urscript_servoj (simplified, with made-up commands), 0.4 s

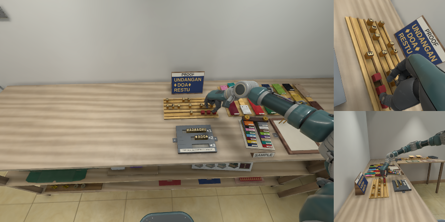R joints 63 57 -80 79 95 -41 -28, 603 -263 64, -1 1 -100, 75 66 0, 14, tips 15 27 125, 15 67 126, 7 44 74, -10 40 66, -21 40 59. Torso joints 736. Base. Camera 129 -9 652, 62 -3 -78, -5 -100 0
servoj([1.1002, 0.9973, -1.3931, 1.3839, 1.6640, -0.7163, -0.4939])
rq_move(218)
set_thumb([0.015, 0.027, 0.125])
set_index([0.015, 0.067, 0.126])
set_middle([0.007, 0.044, 0.074])
set_ring([-0.010, 0.040, 0.066])
set_little([-0.021, 0.040, 0.059])
set_torso([0.736])
set_base([0.000, 0.000, 0.0000])

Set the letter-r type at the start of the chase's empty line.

servoj([1.1661, 0.9672, -1.4931, 1.4195, 1.0703, -0.6871, 0.5126])
set_thumb([0.015, 0.026, 0.125])
set_index([0.015, 0.067, 0.125])
set_middle([0.006, 0.044, 0.073])
set_torso([0.735])
set_base([0.000, 0.000, -0.0001])
